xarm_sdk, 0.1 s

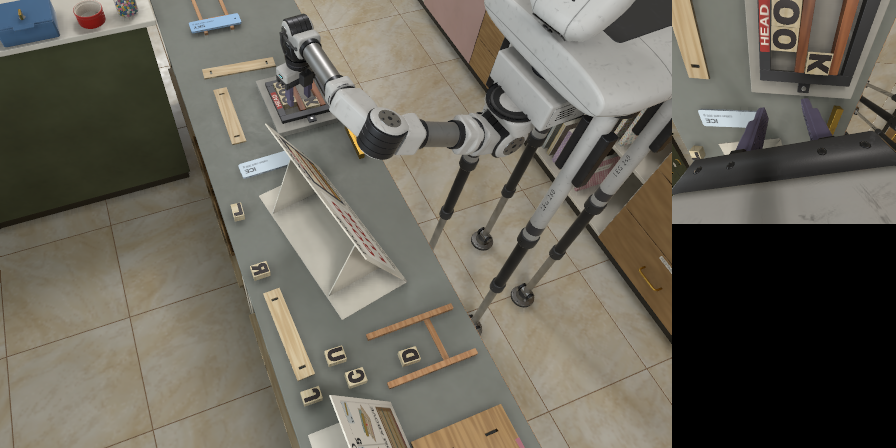R 620 -388 128, 0 -1 -100, -98 -22 0, 47. Base. Camera 1050 626 1212, -27 -46 -84, -90 44 4
arm.set_servo_cartesian([619.6, -388.1, 127.9, 180.0, -0.6, -77.4])
arm.set_gripper_position(366)
base.move(0.0, 0.0, 0.0)

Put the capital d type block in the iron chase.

arm.set_servo_cartesian([615.0, -319.7, 154.9, 179.8, -0.1, -63.4])
arm.set_gripper_position(497)
base.move(0.0, -0.2, 0.0)
